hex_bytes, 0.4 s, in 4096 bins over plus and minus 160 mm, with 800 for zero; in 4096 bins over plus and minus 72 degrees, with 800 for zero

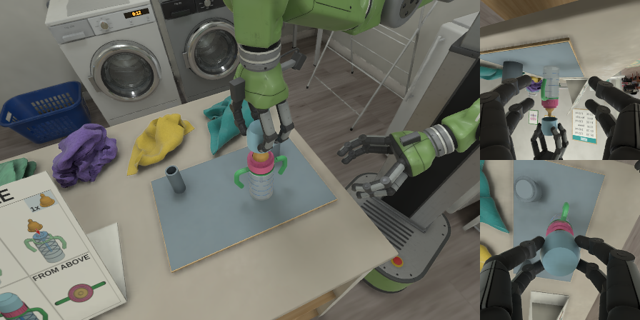R 14 349 352, -1 100 0, 58 0 -82, 39, tips 18 -27 146, 18 27 146, -18 27 146, -18 -27 146. L 216 467 335, -87 48 -6, 7 0 -100, 76, tips 19 46 147, 18 -46 147, -18 -46 147, -18 46 147. Base. Camera 563, -6 77 64, 100 7 0

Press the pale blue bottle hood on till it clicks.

8077F195D800800800D01800800800800800800800800800800800800800800800800800800656800800800800800800800800800800800800800800800
